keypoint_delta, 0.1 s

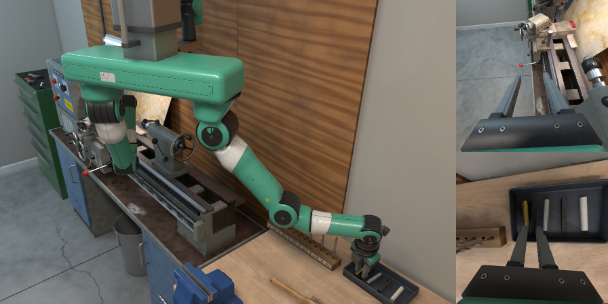R 427 880 884, 15 94 29, 50 18 -85, 17. L -512 630 1516, -48 64 61, 77 -2 63, 48. Base. Camera 919, 0 45 89, 100 0 0

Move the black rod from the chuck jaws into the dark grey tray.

R500462499506500500505500500 L500500500 B500500500
